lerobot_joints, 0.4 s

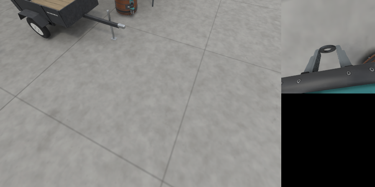R joints 137 50 120 0 10 -141, -399 -433 229, 0 0 -100, -7 100 0, 42. Base. Camera -2994 -2119 1798, 42 23 -88, 49 -87 0
{"j1.pos": 136.7, "j2.pos": 50.1, "j3.pos": 119.5, "j4.pos": 0.2, "j5.pos": 10.0, "j6.pos": -140.8, "grip.pos": 38, "forward.pos": 0.0, "left.pos": 0.0, "turn_left.pos": 0.0}

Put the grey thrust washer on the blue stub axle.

{"j1.pos": 136.7, "j2.pos": 50.1, "j3.pos": 119.5, "j4.pos": 0.1, "j5.pos": 10.0, "j6.pos": -140.7, "grip.pos": 29, "forward.pos": 45.4, "left.pos": 73.2, "turn_left.pos": 0.0}
